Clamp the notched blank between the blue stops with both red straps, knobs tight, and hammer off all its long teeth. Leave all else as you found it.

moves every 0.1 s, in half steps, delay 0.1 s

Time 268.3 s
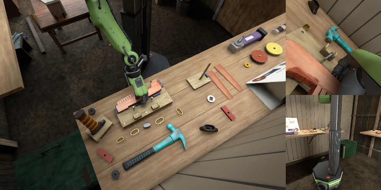C565 R495689337484599494552503415053t515508624i522576624m506576625r490544555e456584392

Rt501499500i500503501m500503500
Rt500499500i500505501m500504500
R494500506t500498500i500507501m500505500
Rt499500500i501510501m500506500r500498504
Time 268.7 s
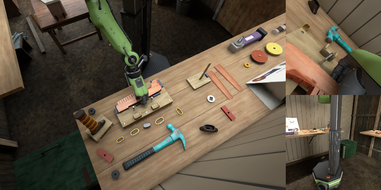C565 R495689337484599494552503415059t516504624i521576624m506580625r490544555e456583392

Rt500502500i502511501r500497506
Rt500504500i503512501r500498507
Rr500499506
Rt500503500i501499500
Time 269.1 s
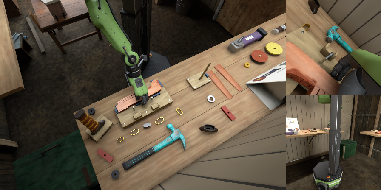C565 R495689337484599494552504415066t515505624i523587625m506585625r490541561e456583392

Ri500496500r500500503
Rt499503500
Rr500500501
hold
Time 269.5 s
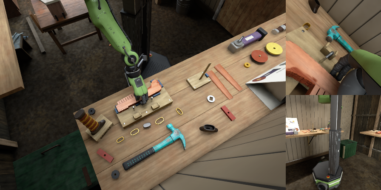C565 R494689338484599495552504415063t515507624i524586625m506585625r490541566e456583392

Rt500499500i499502500m501504500
R500498500t500498500i499503500
R500486500502500501500t500497500
R500470500503502504500t500498500i500501500
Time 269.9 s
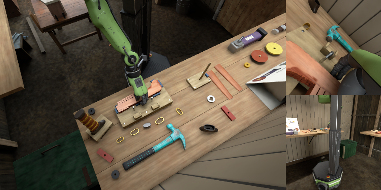C565 R494689337484599495552504415066t515507624i523588625m507588625r490540566e456582391

R507452499501504507500
R517436502497508514500
R534432500493500517500
R550440490491486518500
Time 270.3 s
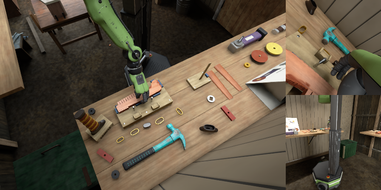C565 R497678337476597495549507413068t515505624i523589625m507588625r490540566e461566379

R557454473490472515500
R550472456492462511500
R544484451494456508500
R542490459495452504500
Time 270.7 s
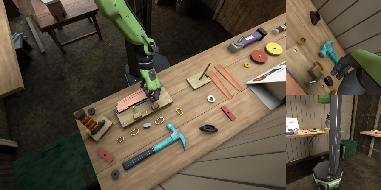C565 R507669330470594482566507425068t515505624i523589625m507589625r490540566e468561373

R544490469495452502500
R546492477493454501500
R548492482492454498500
R547490484490454497500
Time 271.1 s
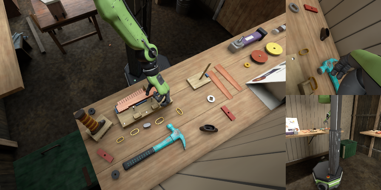C565 R517667324477592469587506451068t515505624i523589625m507589625r490540566e467565374

R547488484488456496500
R549488485486456493500
R551488489483458489500
R552486491480460487500
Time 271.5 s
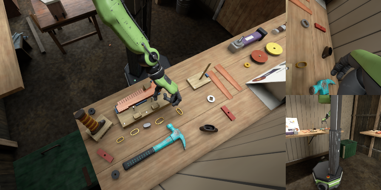C565 R527665320493589456598499482068t515505624i523589625m507589625r490540566e466570376

R548486496478464486500
R542488497480470487500
R530492500486480493500
R514498499
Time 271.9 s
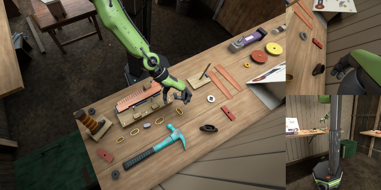C565 R538662318513582444599489506068t515505624i523589625m507589625r490540566e466578380

R505498498498498499500
hold
hold
hold
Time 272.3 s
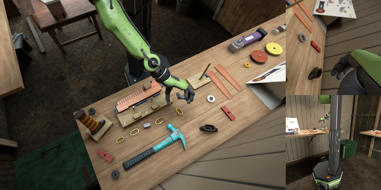C565 R539661318514581443599489509068t515505624i523589625m507589625r490540566e466578379

hold
Rt500498500i499502500m499495499
Rt500493501i497508501m498475490
Rt500487500i494514500m499462472
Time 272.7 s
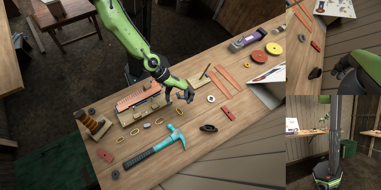C565 R539661318514581443599489509068t515504624i523590626m506585624r490540566e466578379

Rt500486499i493513498m500465458
Rt500490498m503481467
Rm501496481
Rm500499491
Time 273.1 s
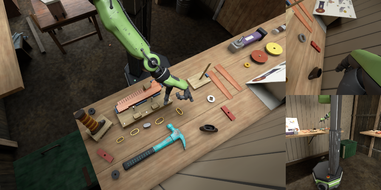C565 R539661318514581443599489509071t515488623i515605624m506544579r490540566e466578379

hold
B501500501
B509500510
R500500500 B524501526
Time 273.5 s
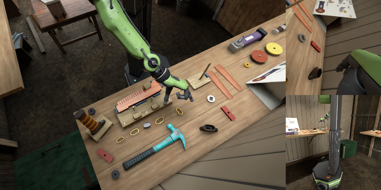C565 R540661318515581443599489509072t515488623i515605624m506544575r490540566e468578379

R507502499 B539502543
B550502554
B554503557
B551503555
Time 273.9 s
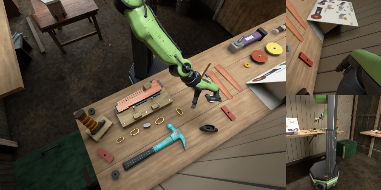C565 R576662316521581446597488521072t515488623i515605624m506544575r490540566e492578369

B541502545
B526501527
B510500513
R487496499 B501500514
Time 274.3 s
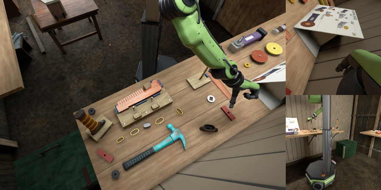C565 R612662319527581448594489532072t515488623i515605624m506544575r490540566e525578360

R492496500 B499500527
B499500538
B500500535
B500500519
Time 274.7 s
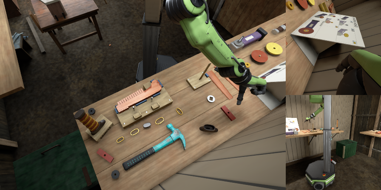C565 R624661325532581451591489540072t515488623i515605624m506544575r490540566e535578359

R497500500
hold
hold
hold
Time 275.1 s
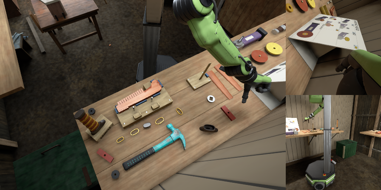C565 R624661325532581451590489541072t515488623i515605624m506544575r490540566e536578359

hold
hold
hold
hold
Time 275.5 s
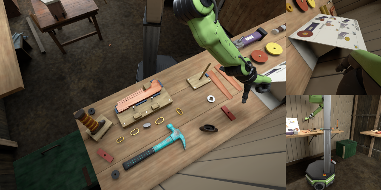C565 R625662325532581451590489541072t515488623i515605624m506544575r490540566e536578359

hold
hold
R501504501
R501516501e500516500
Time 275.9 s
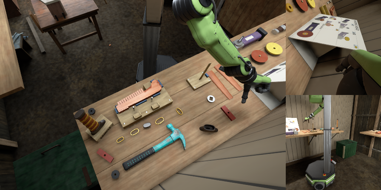C565 R625662325532581451590489541072t515488623i515605624m506544575r490540566e536578359

R500532500e501532499
R500546500e500548500
R501556499e497558506
R501556499e495560507
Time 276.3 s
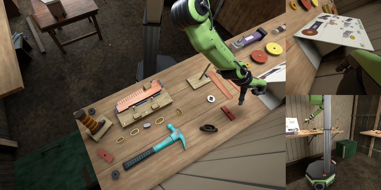C565 R625671325533581451591488541072t515488623i515605624m506544575r490540566e536588359

R501552499e498554504
R503546500e500546500
R503546500e500546500
R503540500e503536494
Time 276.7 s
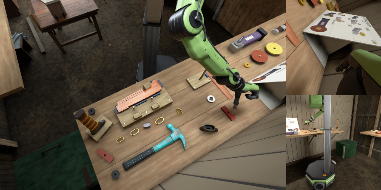C565 R625680325533581451591488541072t515488623i515605624m506544575r490540566e536596360

R501526499e505522493
Re503506494
hold
hold
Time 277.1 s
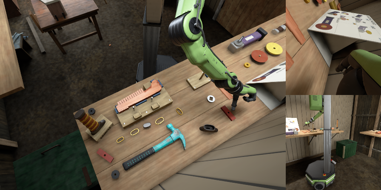C565 R625684325532581451590489541072t515488623i515605624m506544575r490540566e536601359

hold
hold
R486506499494496508500t501506502i500494502
R472512499487492515500t501512501i500489501
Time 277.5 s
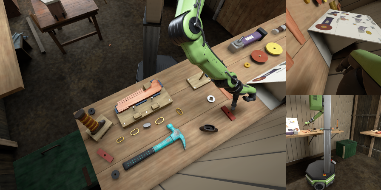C565 R624685325531581450590491542070t515489623i515604624m506544575r490540566e536600359

R459514497481488523500t500511501i500488501
R451516497476486527500t500511500i500489500
R455514498478486526500t500510500i500489500
R467508500485490519500t500511500i500488500
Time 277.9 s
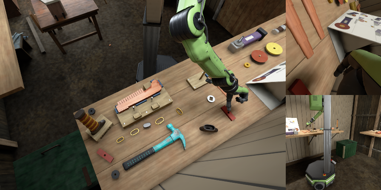C565 R615688324523578442586511549049t515502625i515589626m506544575r490540566e536595357

R482504501491494511500t500511500i500489500
Rt500509500i500495500
Rt500502500i500497500
Rt500502500
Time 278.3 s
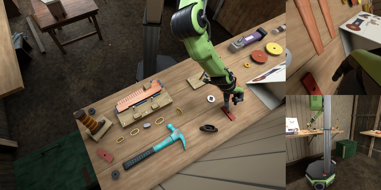C565 R612688324520576438583520552031t515515625i515578626m506544575r490540566e537592356

Rt500499500i500498500
R500502500500500497500t501509499i501489499m500500498r500500498
R502514493499500487500t500501500i500498500m500500499r500499500
R505528487497500479500t500501500i500502500r500500501
R506544483495500472500i499505500m500500501r500500501
